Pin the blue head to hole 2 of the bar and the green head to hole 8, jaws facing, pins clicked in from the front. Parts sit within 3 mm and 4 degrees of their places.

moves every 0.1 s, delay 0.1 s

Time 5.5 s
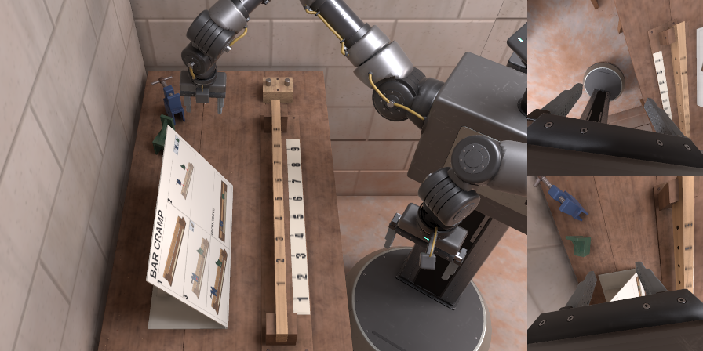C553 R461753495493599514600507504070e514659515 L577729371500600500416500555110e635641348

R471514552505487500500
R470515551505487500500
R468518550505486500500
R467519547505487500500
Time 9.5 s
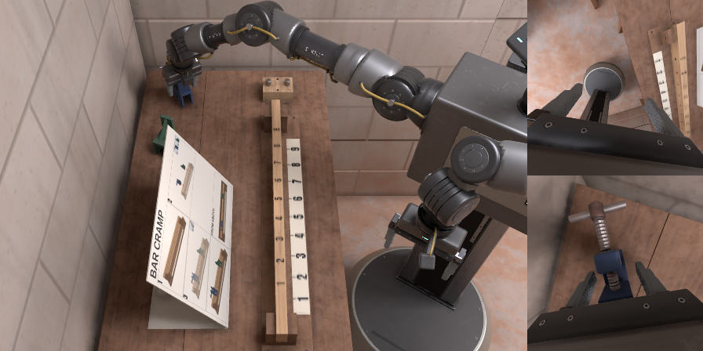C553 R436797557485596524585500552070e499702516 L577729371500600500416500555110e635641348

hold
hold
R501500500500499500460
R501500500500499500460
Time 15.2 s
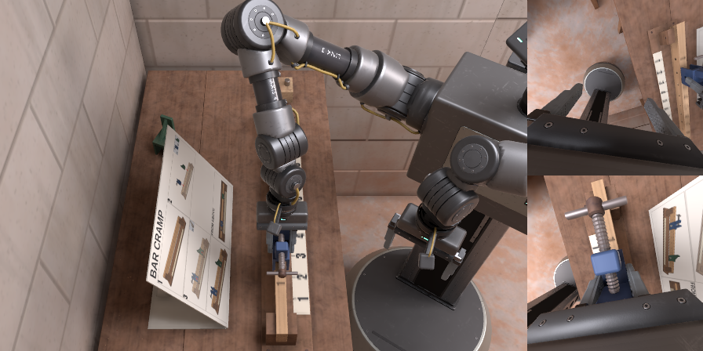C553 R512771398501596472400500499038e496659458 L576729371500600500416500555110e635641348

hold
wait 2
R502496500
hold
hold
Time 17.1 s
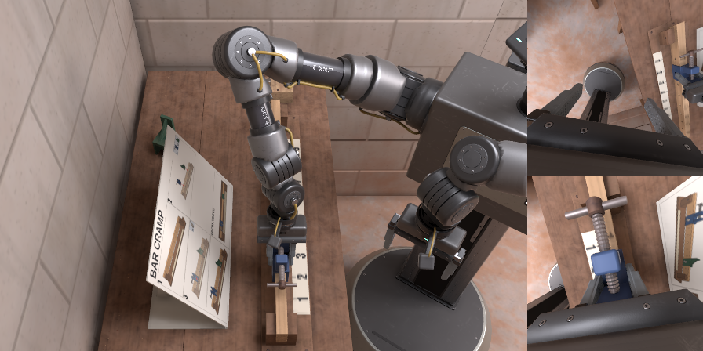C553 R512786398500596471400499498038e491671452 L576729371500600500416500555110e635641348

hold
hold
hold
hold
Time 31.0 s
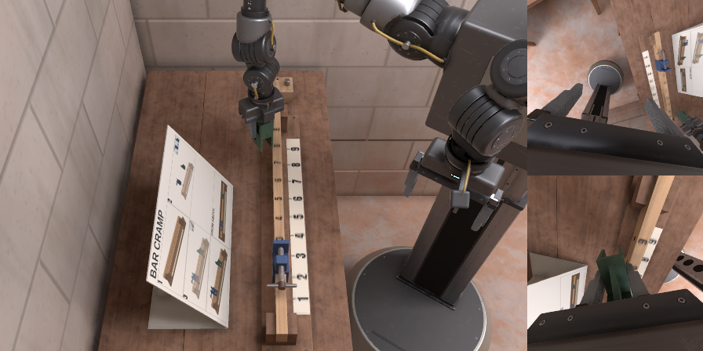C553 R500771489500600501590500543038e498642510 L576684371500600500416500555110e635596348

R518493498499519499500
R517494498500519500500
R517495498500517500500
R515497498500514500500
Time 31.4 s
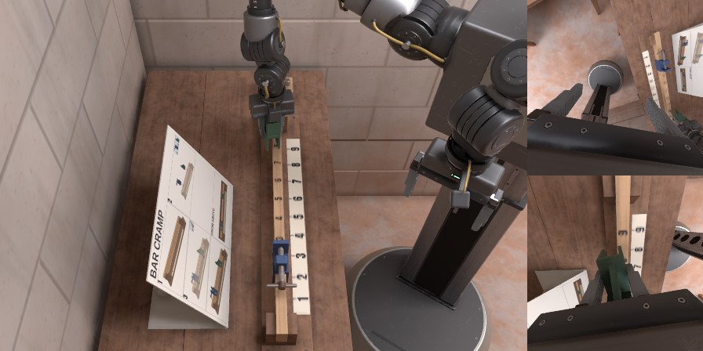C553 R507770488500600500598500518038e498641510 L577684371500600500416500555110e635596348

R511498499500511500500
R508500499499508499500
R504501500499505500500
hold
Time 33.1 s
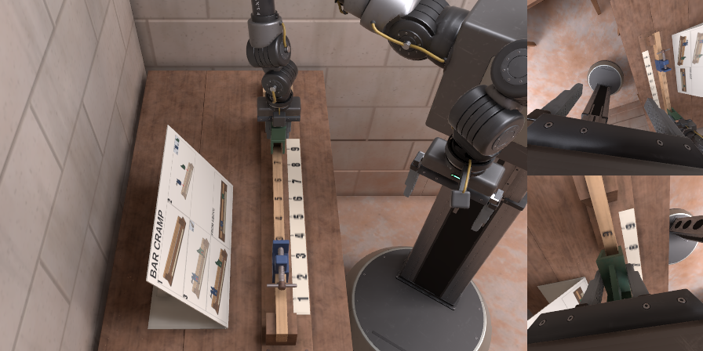C553 R511774488500600501600500502038e497646511 L577684371500600500416500555110e635596348

R500518500
R501520499
R501519500
R501514500
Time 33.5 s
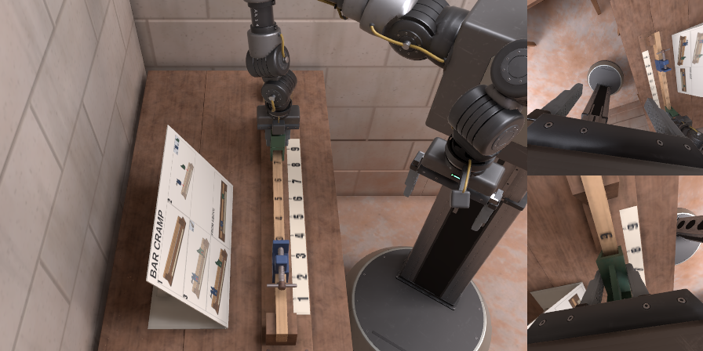C553 R511783488500600501600500502038e497654512 L577684371500600500416500555110e635596348

R501509500
R501504500
R501502499500501500532
hold
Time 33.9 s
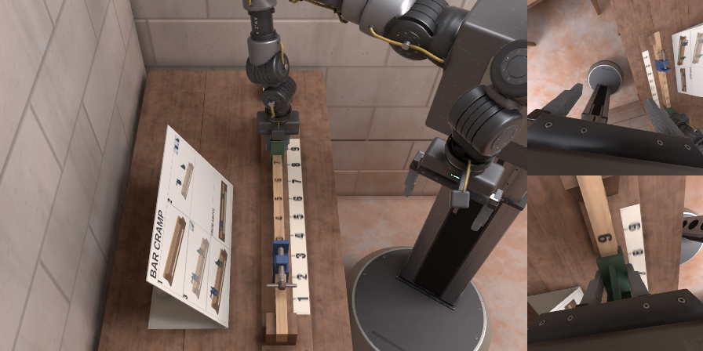C553 R511787488500600501600500502038e497660513 L576684371500600500416500555110e635596348

hold
hold
hold
hold
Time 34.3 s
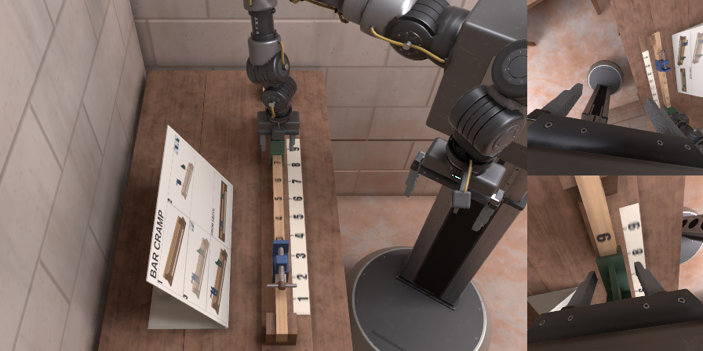C553 R511787488500600501600500501070e497660513 L577684371500600500416500555110e635596348

hold
hold
R501495500
R501489500
R500478500
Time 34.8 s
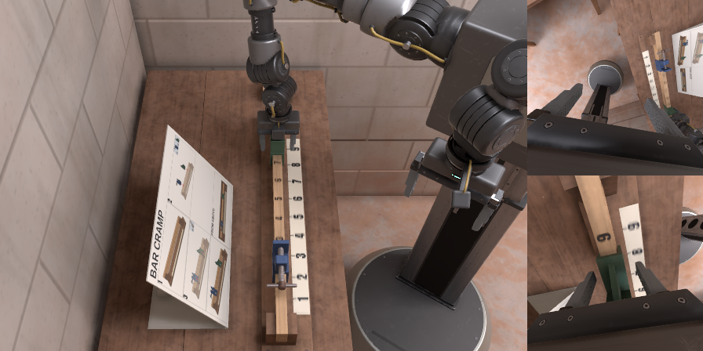C553 R511786488500600501600500501070e497660513 L577684371500600500416500555110e635596348

R500469500
R500463500
R501463500
R501468500
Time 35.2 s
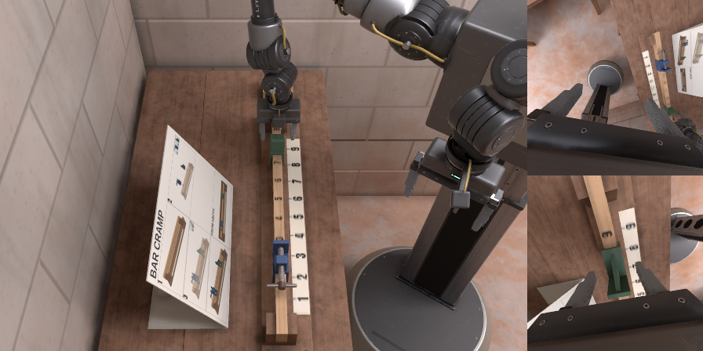C553 R511773488500600501600500501070e497648511 L577684371500600500416500555110e635596348

R501475500
R500483500
R499489500
hold
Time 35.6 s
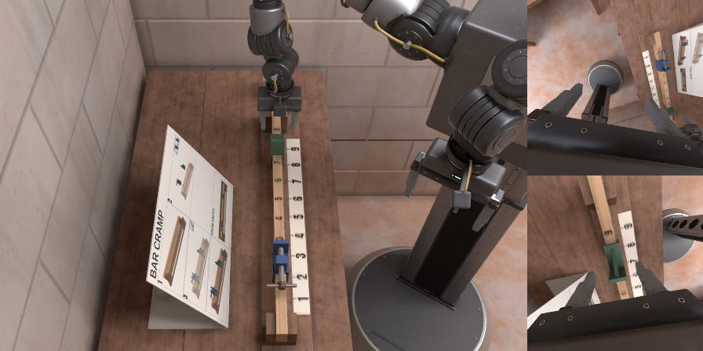C553 R511764488500600501600500501070e499636510 L577684371500600500416500555110e635596348

hold
hold
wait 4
R500500500 B504500500
B517500500
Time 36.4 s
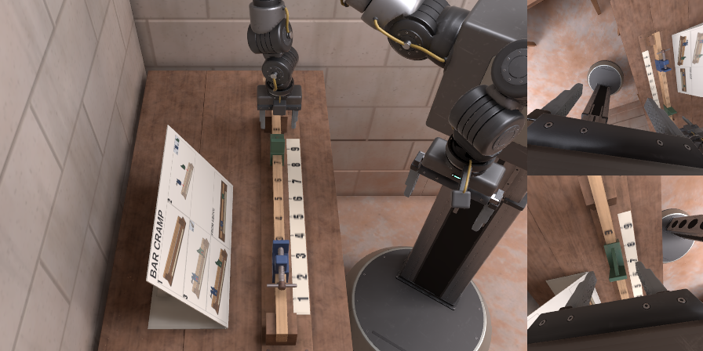C553 R511763488500600501600500501070e499635509 L577684371500600500416500555110e635596348

R499500499 B532500500
R497500496501500500500 B543500499
B546500499
B542500499
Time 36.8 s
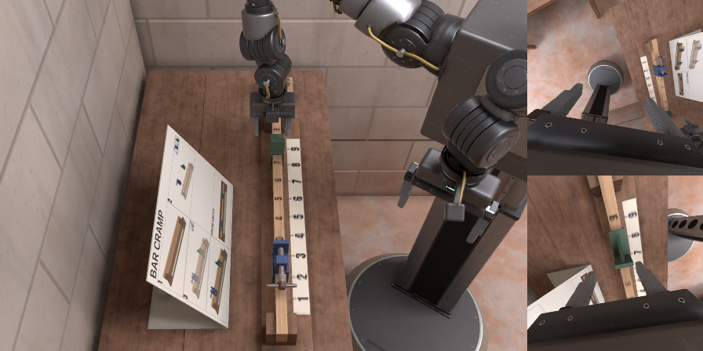C553 R505763479500600500600500501070e493635499 L571683362500600499416500555110e628596338

B529500499
R504499505 B511500498
B501500492
B499500482
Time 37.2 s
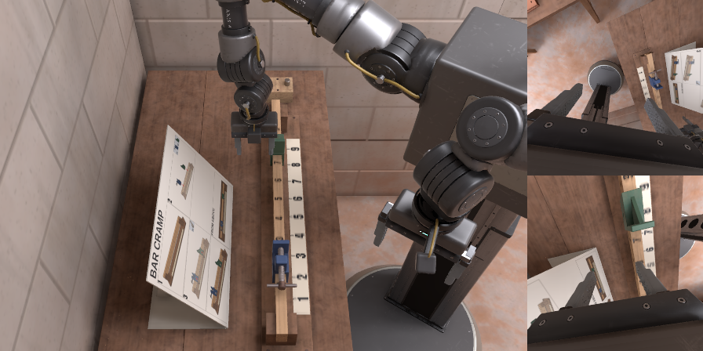C553 R496763466501600502600499501070e486635489 L561685347501600501416500555110e621596327

B499500469
R498501499 B500500458
L494503494 B500500448
B501500438
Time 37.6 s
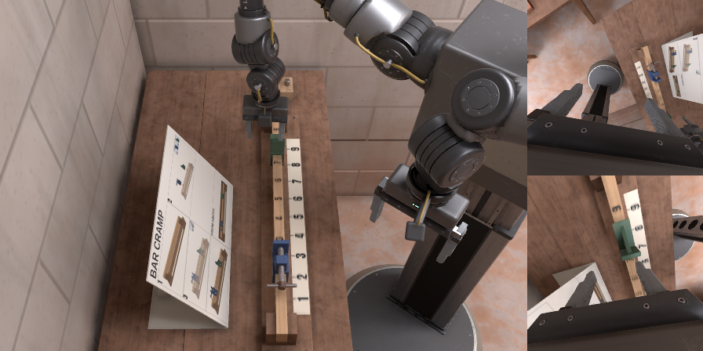C553 R503763480500600501600500492070e493635501 L558683357500600500421500562110e613596329

R501500502 L501499503 B500500431
R504499504 B500500426
B499500425
B500500423
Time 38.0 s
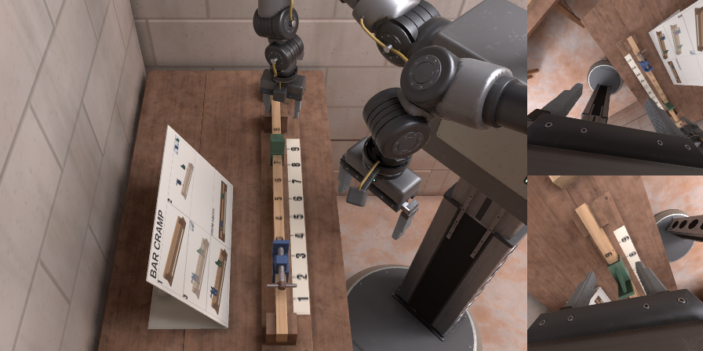C553 R516763504500600501596500472070e511635527 L545684372500600500435500576110e595596333

B500500426
L498501497 B500500429
B500500436
B501500445
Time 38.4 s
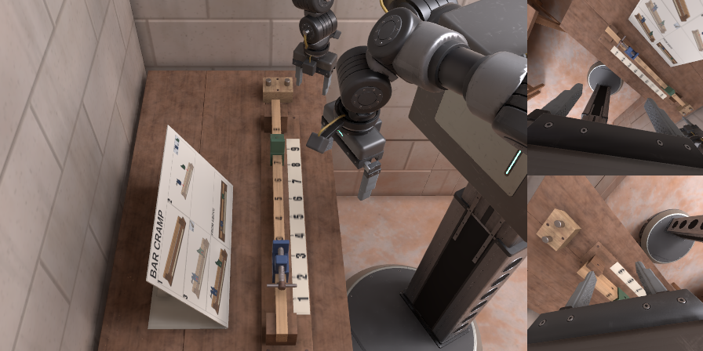C553 R538763527501600501587500451070e538635551 L536684392500600500454500589110e576596344

B500500453
B500500464
R499499498 L500500497 B500500477
B500500490
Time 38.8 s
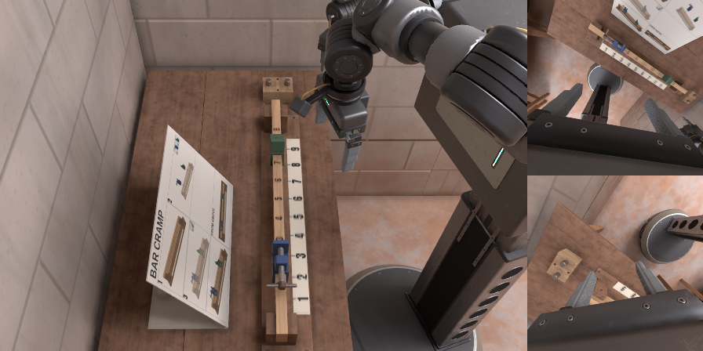C553 R554763540500600500579500439070e558635563 L533684407500600500468500595110e565596352

R498499498 L499500496
hold
hold
hold
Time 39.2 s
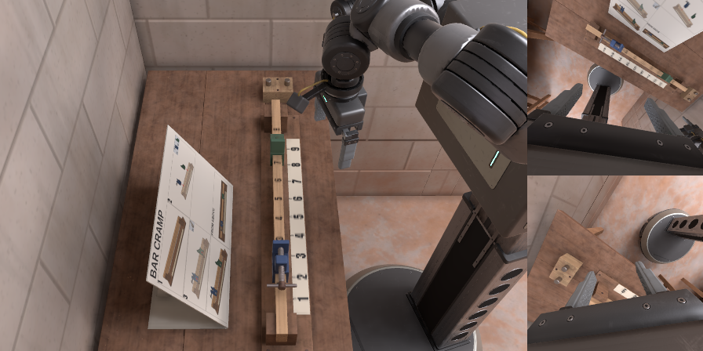C553 R556763540501600501578500438070e560635564 L533684407500600500469500595110e564596353

R496502503500500500470
R490504506499501501500
R481507511497503504500
R472510516495505506500
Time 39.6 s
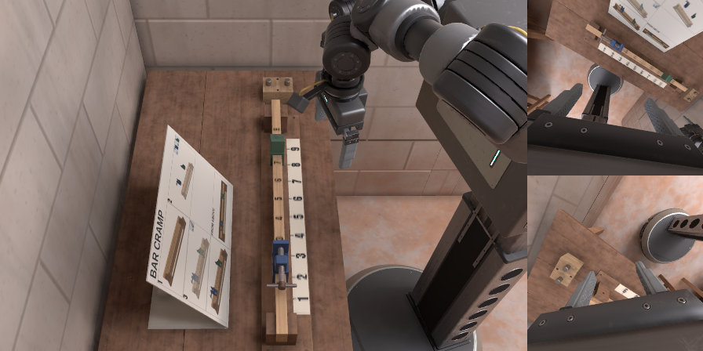C553 R554764541500600500578500438065e560635564 L533684407500600500469500595110e564596353

R464514521493506508500
R460516524492507509500
R458517525492508510500
R457516525491508510500
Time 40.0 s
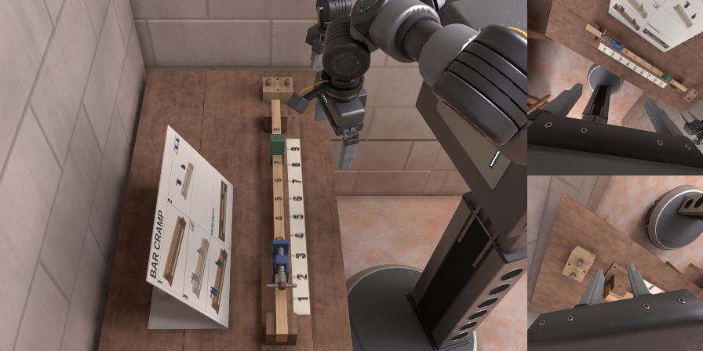C553 R541769549490599492573502431040e561640565 L533684407500600500469500595110e564596353

R461516523491507509500
R466515520492506507500
R473514515494505506500
R479513512495504505500
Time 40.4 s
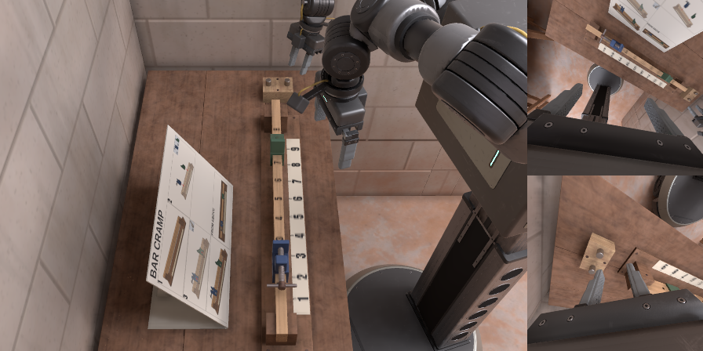C553 R525776559477595481565501424040e562650568 L533684407500600500469500595110e564596353

R487511507497503504500
R493507504
R498503501499501501500
hold
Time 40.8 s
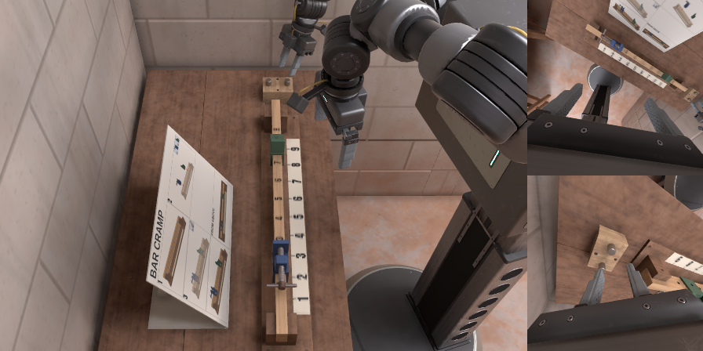C553 R518781562471593477562500421040e561657568 L533684407500600500469500595110e564596353

hold
hold
R500502500499500502500
R500504500498500504500
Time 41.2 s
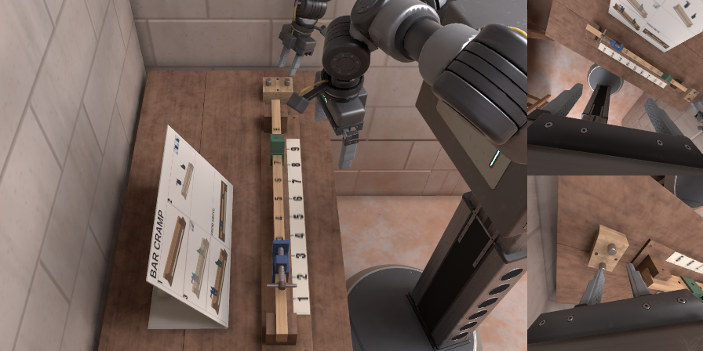C553 R518781562471593477562499421040e561657568 L533684407500600500469500595110e564596353

R501508500495500506500
R501511501493501509500
R501514500491501511500
R501514500491500512500
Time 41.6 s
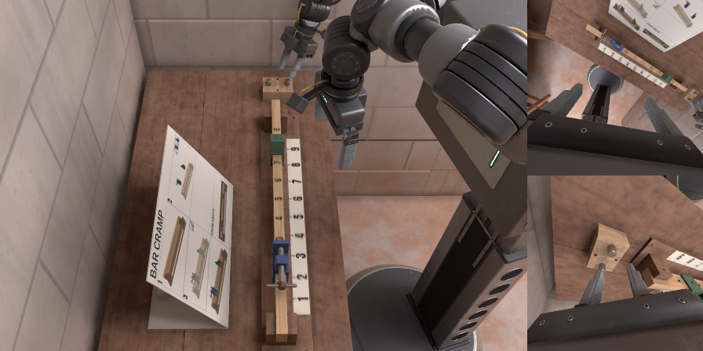C553 R518784562464589471561500421040e562662568 L533684407500600500469500595110e564596353

R501512500492500511500
R501510500494500509500
R501511500496500506500
R501512499497500504500
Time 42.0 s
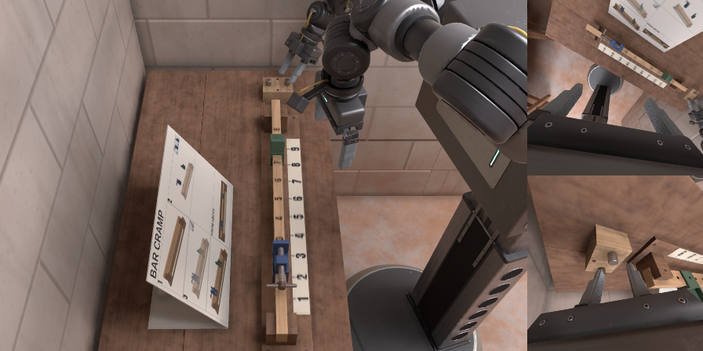C553 R518789562451579462561499421040e564675568 L533684407500600500469500595110e564596353

R501512499
R500509500
R499505500
hold
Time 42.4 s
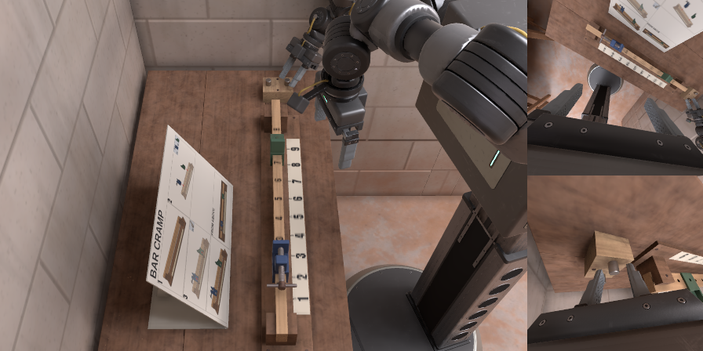C553 R519793562449576459561499421040e565682567 L533684407500600500469500595110e564596353

hold
R500499500500500500460
R500500500
hold
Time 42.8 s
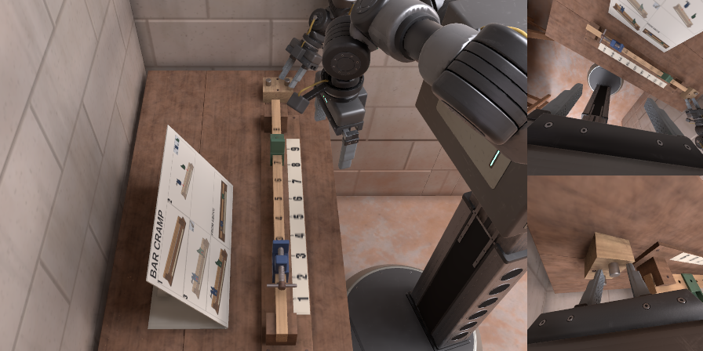C553 R519794562449576460561499421036e565683567 L533684407500600500469500595110e564596353

hold
hold
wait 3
R500494500
R500486500
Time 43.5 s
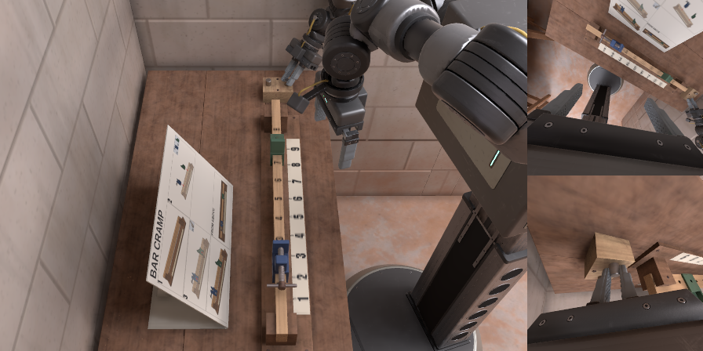C553 R519794562449576459561499421017e565683567 L533684407500600500469500595110e564596353

R500475500
R501468498
R503466494501499501500
R506470487501498502500
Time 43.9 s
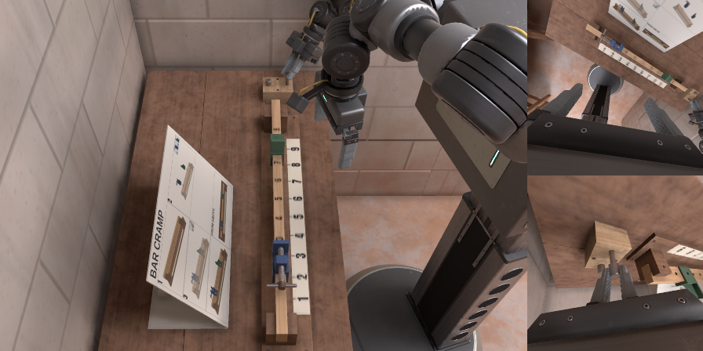C553 R518785562449576460561500421017e564673568 L533684407500600500469500595110e564596353

R510481473503495504500
R513493460506491506500
R515501453508489509500
R515505454509487510500
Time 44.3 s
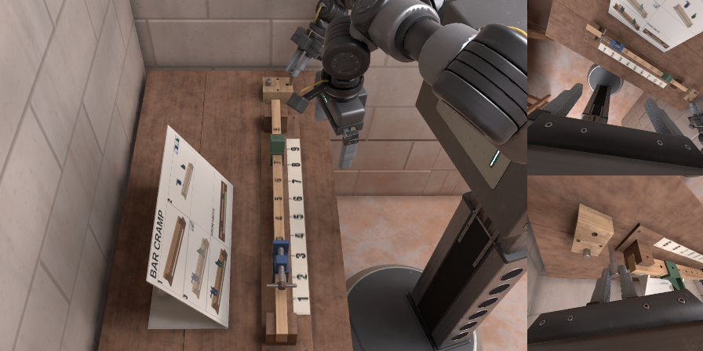C553 R522777552447575460566507425017e563663569 L533684407500600500469500595110e564596353

R514507455510487510500
R513508455510487510500
R512508455511487510500
R511509455511487511500
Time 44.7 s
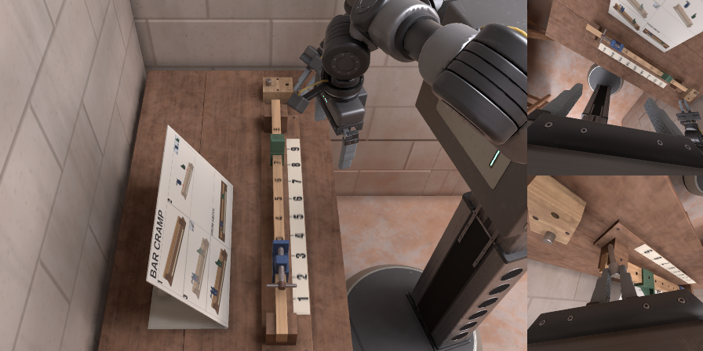C553 R528780534444573461576526440017e563668569 L533684407500600500469500595110e564596353

R510508455511487511500
R511508455511488510500
R510508456511488510500
R510508455512488510500
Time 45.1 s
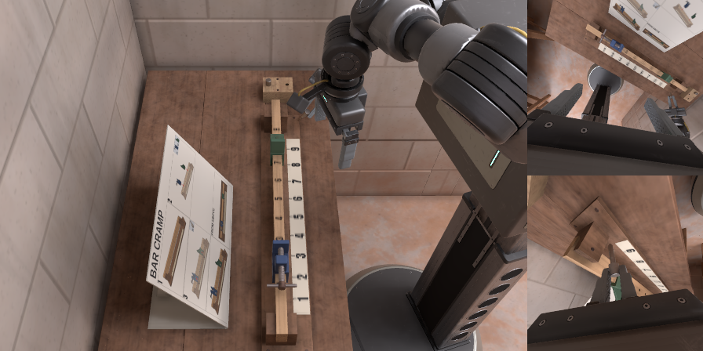C553 R532783516440571462579546460017e566679568 L533684407500600500469500595110e564596353

R509508455512488510500
R509507455512488510500
R509507454512487510500e508544484
R509507453512488510500
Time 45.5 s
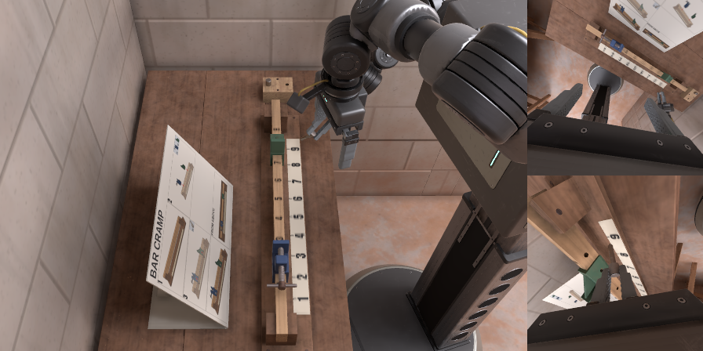C553 R536787498437568463577562482017e569695564 L533684407500600500469500595110e564596353

R507506452512488510500
R507506451512488510500
R507506450513488510500
R507505450513488510500
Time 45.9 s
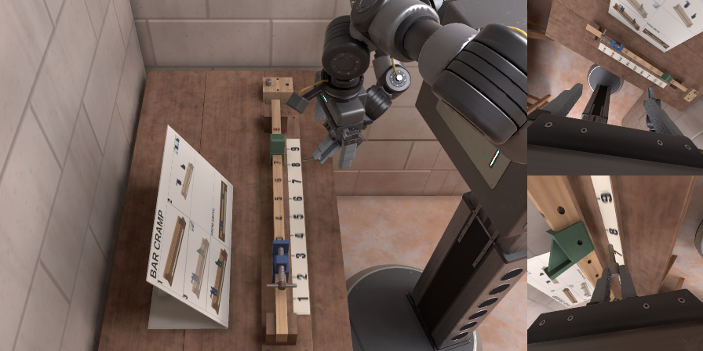C553 R539790478434565463568573507017e574714556 L533684407500600500469500595110e564596353

R506504449512488510500e513544463
R505504448512488510500
R504503448512488510500
R504503447513488510500
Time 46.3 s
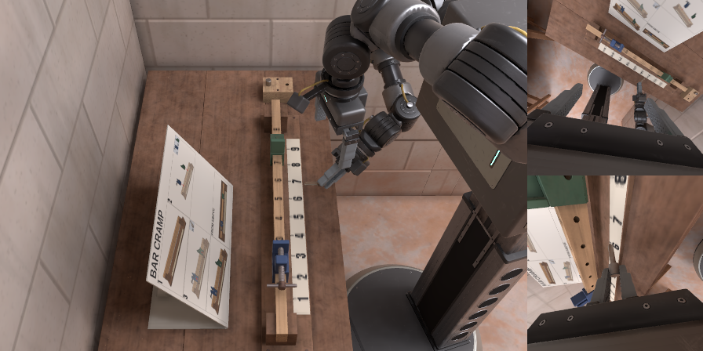C553 R542792457431562463554578530017e580732541 L533684407500600500469500595110e564596353

R503502446513488510500e522533454
R502501446513488510500e521529453
R501500447512489510500e516525452
R499499447512489510500e518522451
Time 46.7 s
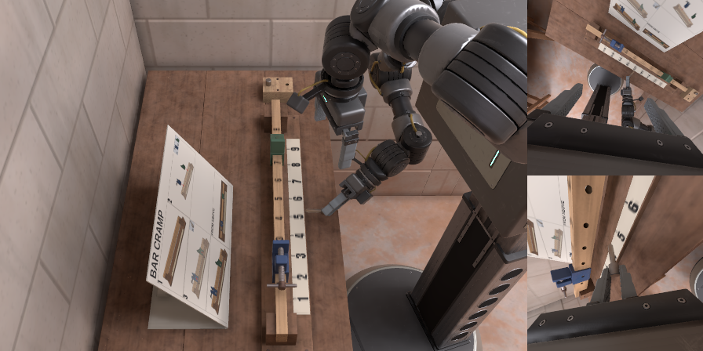C553 R543793436429559462536577552017e588746522 L533684407500600500469500595110e564596353

R496498447513489510500e515519450
R495498449513489510500
R492496452512490510500
R489496457512491509500
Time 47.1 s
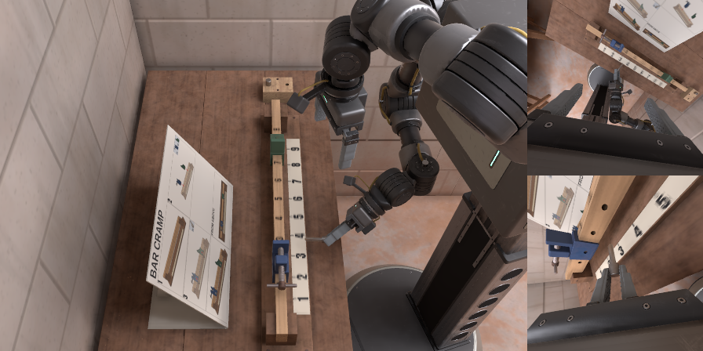C553 R541792414426556461516570570017e593754502 L533684407500600500469500595110e564596353

R486496466510493507500
R484497475508494505500
R487498487505496504500
R490499495504498502500
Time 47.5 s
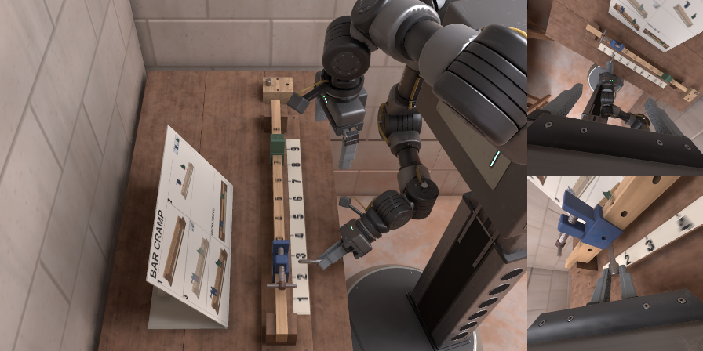C553 R536791399425553461501560580017e590756487 L533684407500600500469500595110e564596353

R495499499502499501500
hold
hold
hold
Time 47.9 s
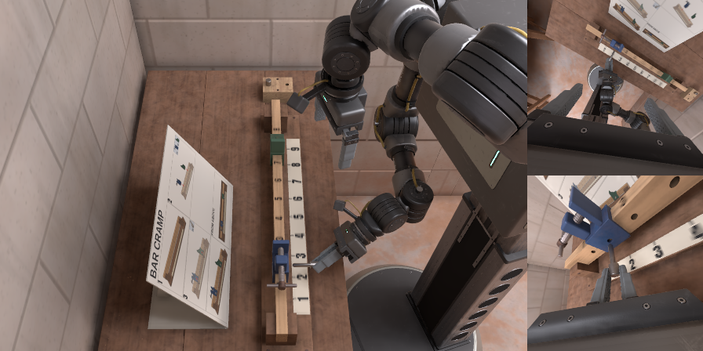C553 R533791398424553462498557582017e588756485 L533684407500600500469500595110e564596353

R500500500500501501500
R499501500500502503500
R498501499500503505500
R498501499500504506500e511500490
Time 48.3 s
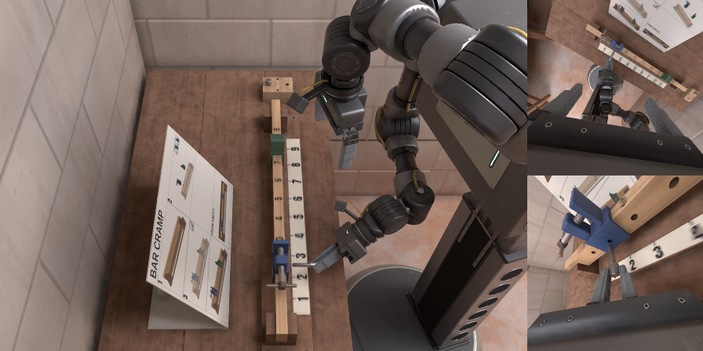C553 R533791398422551463498557582017e589756485 L533684407500600500469500595110e564596353

R498501499500505506500
R499501499500505505500e515500489
R499500500500503504500
R499500500500502502500
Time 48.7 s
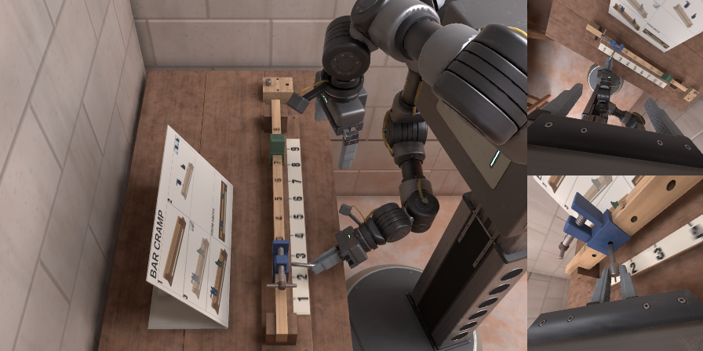C553 R532792397417545468499557582017e593756480 L533684407500600500469500595110e564596353

R499500501500501501500
R500500500
hold
hold
R500500500500499499500
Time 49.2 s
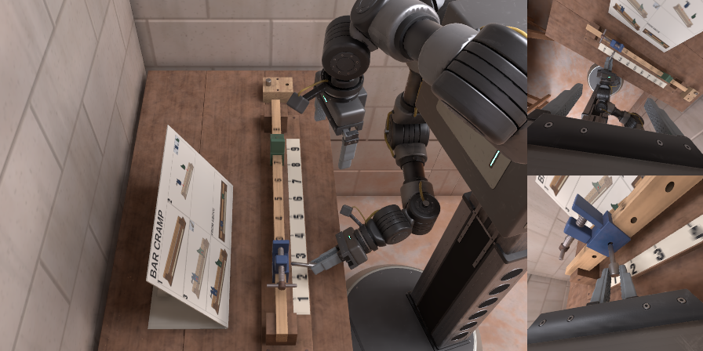C553 R532791397416544469499557582017e595757479 L533684407500600500469500595110e564596353

R500499500500498498500
R499499501500498497500
R499499501500498496500
R499500500500497496500
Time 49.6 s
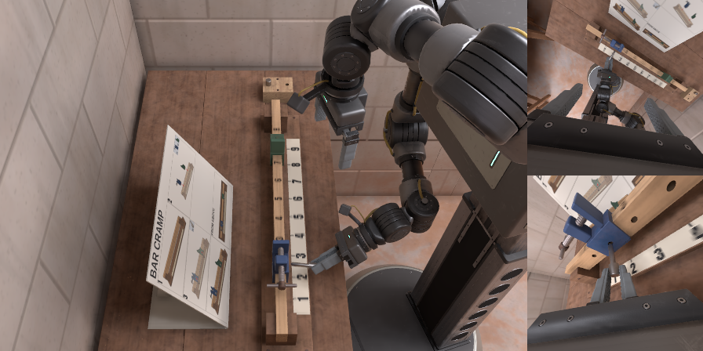C553 R532791397417546467499557582017e594757480 L533684407500600500469500595110e564596353

R499500500500497496500
R499500500500497496500
R499499500500497495500
R499499500500497495500
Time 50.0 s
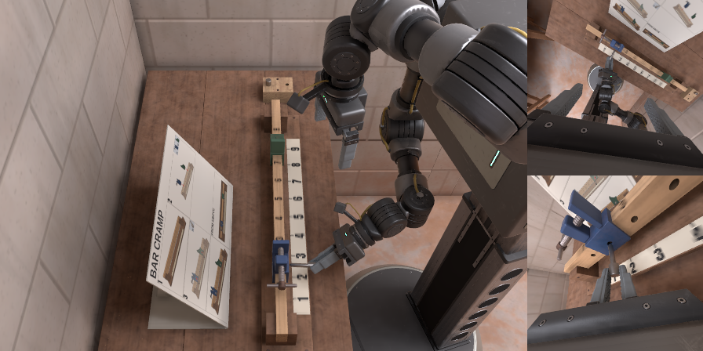C553 R532791397422551464499557582017e591756483 L533684407500600500469500595110e564596353

R499499500501497496500
R498500500501498497500
R495500500500498497500
R490500500
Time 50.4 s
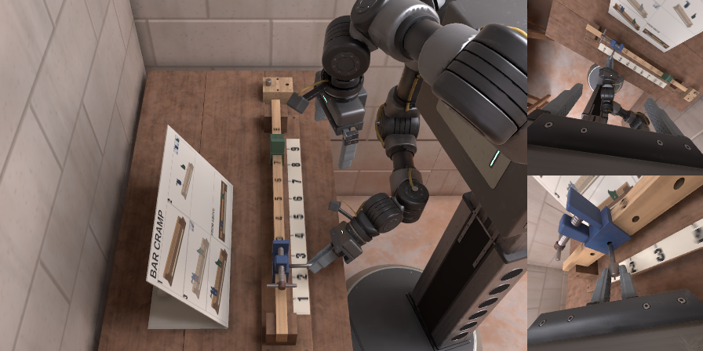C553 R531791397426556462499556583017e589756485 L533684407500600500469500595110e564596353

R486499500
R482500500
R480501500
R480500499
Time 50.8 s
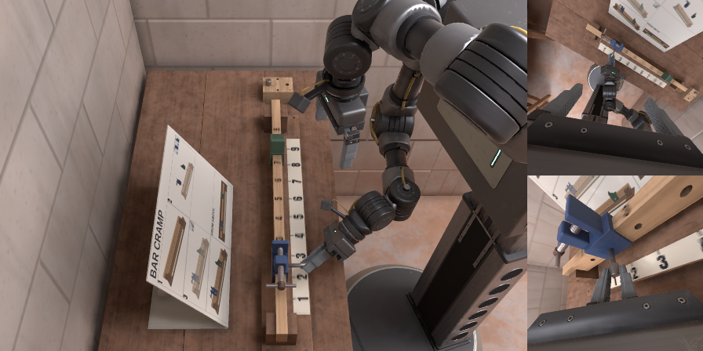C553 R526791398427557461500556583017e585756486 L533684407500600500469500595110e564596353

R478501499
R477501500
R479501500
R484501500
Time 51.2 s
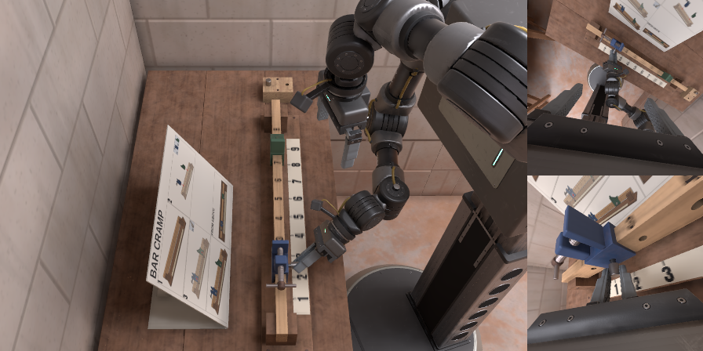C553 R521791397428557461499556583017e580755487 L534683407500600500469500595110e564596353

R490500500
R494500500
R498500501
R500500501
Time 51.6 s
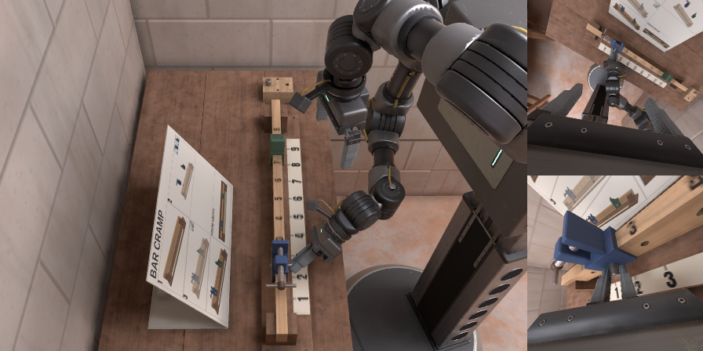C553 R519791397428557460499556583017e579755487 L534684407500600500469500595110e564596353

R502500501
hold
R502500500500501500524
hold
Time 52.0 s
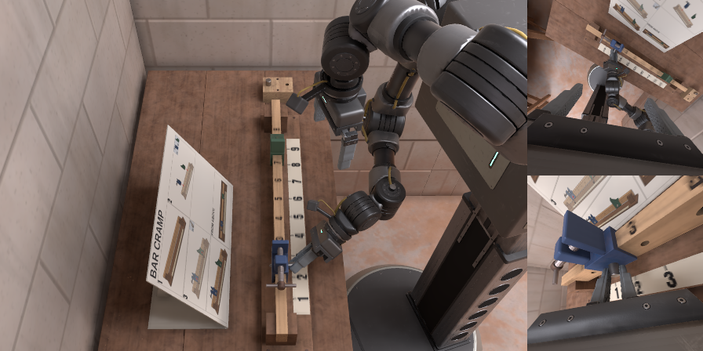C553 R519791397428557461499556583017e580755487 L533684407500600500469500595110e563596353

hold
hold
hold
hold
